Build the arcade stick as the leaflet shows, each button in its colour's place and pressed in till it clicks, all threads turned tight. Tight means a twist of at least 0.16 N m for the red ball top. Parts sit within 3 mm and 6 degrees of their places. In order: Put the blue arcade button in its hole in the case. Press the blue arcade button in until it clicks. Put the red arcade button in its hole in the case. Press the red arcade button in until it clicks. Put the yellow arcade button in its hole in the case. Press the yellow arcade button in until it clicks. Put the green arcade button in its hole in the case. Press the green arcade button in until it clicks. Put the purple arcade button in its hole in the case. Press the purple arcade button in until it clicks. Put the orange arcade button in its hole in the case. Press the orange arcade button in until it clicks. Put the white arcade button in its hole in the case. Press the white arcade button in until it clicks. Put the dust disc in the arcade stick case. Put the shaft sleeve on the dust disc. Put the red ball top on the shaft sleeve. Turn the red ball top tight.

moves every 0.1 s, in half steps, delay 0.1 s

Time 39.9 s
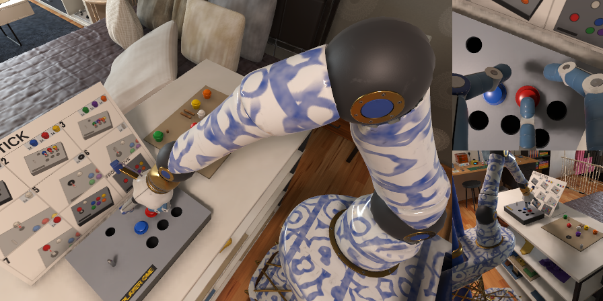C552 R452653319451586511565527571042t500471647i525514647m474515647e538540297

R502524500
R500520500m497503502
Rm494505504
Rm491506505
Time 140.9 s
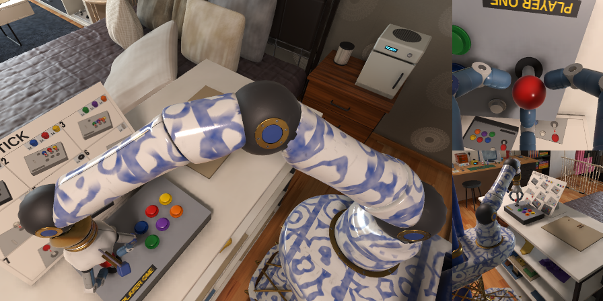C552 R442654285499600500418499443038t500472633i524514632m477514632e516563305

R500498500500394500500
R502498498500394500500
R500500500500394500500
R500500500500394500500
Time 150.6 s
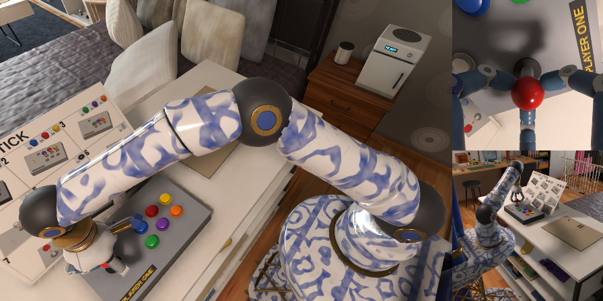C552 R442654285499600500489499401030t500477632i520511632m480512632e516566311

R500498502498606500500
R500498502498606500500
R502498502500606500500
R502498502500608500500
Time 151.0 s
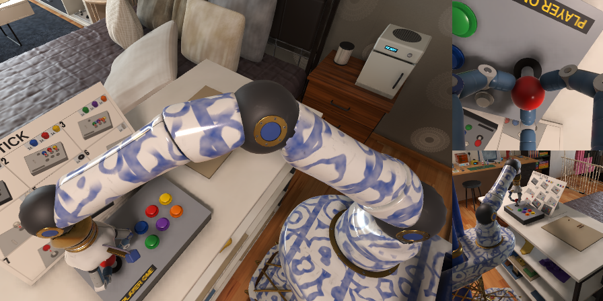C552 R442654285499600499422498437030t500477632i520511632m480512632e516564306

R502498502500608500500
R502498502498606500500e501494484
R502498502498606500500
R502498502500606500500
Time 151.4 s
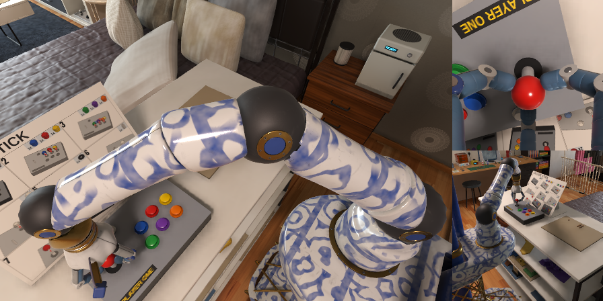C552 R442654285499600499401499510030t500477632i521511632m480512632e517562301

R502498502500608500500
R502498502500606500500m504495497
R502498502500606500500
R502498502500608500500
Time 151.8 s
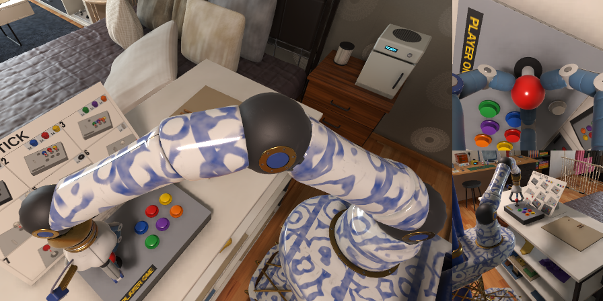C552 R442654285499600499429499570030t500477632i521511632m481512632e517561296

R502498502500608500500
R502498502500608500500
R502498500498608500500
R502498500498606500500
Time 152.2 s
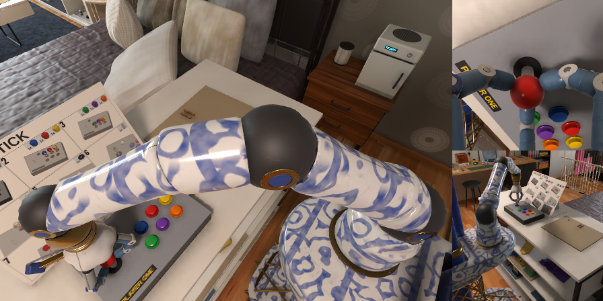C552 R441654285499600500509500600030t500476633i520510632m480511632e518561291

R502498500500600500500t500503499i495499498m503497498
R502498500500580500500t500501499i498500499m501499499
R502498500500552500500t500499500i501500500m500501500
R502498500500526498500t500499500i501501500m499501500
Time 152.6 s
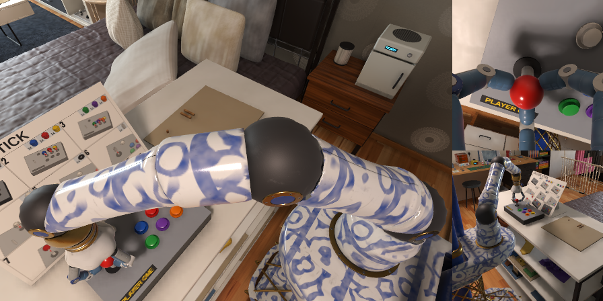C552 R442654285498600499571502571030t500476633i520511632m480511632e518561286

Rt500498500i502501500m499501500
R500500502i502502500m498501500
Rt500498500m498501500
Rm498501500
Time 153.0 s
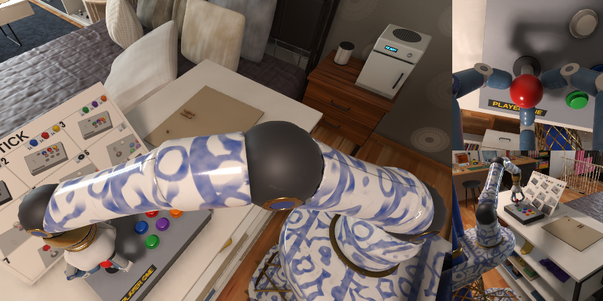C552 R442654285499600499579501562034t500474633i522511633m479512632e518561285

hold
R500500500500490500500
R500500500500476502500i500501500
R500500500500452502500t500500499e501496518
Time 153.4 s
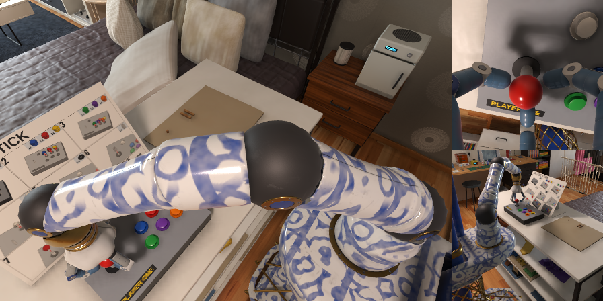C552 R442654285499600499575501566038t500472633i524513633m477513633e518561286

R500498500500422500500m499501500
R500498500500400500500
R500500500500394500500
R502500500500392500500
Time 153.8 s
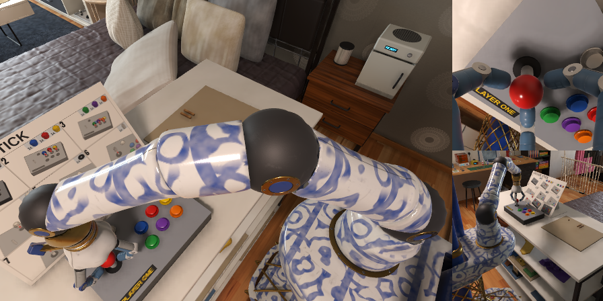C552 R442654285499600499526501597039t500472632i523513633m476514633e518561290

R500500500500394500500
R500498500500394500500
R500500500500394500500
R500500500500394502500
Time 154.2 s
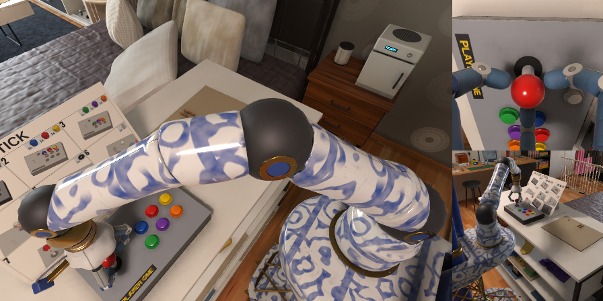C552 R442654285499600500451500587039t500472632i523513633m476514633e517561294

R500500500500394500500
R500498500500394500500
R500500500500392500500
R502500500500394500500
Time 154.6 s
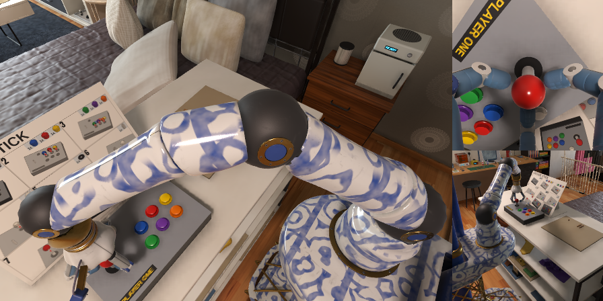C552 R442654285499600500404499527039t500472632i523513633m476514633e517562299

R502500500500394500500
R500500500500394500500
R500500500500392500500
R500500500500394500500e495512530
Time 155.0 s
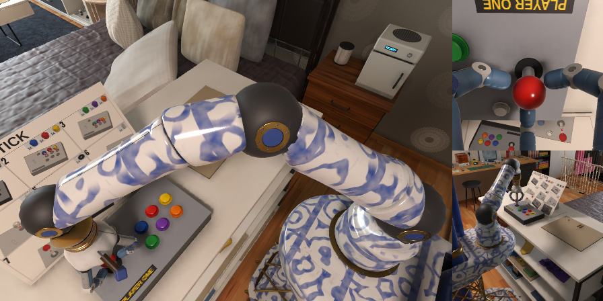C552 R442654285499600499413499451039t500472632i523513633m476514633e516563304

R500498500500394500500
R500498502500394500500
R500500500500394500500
R500500500500394500500
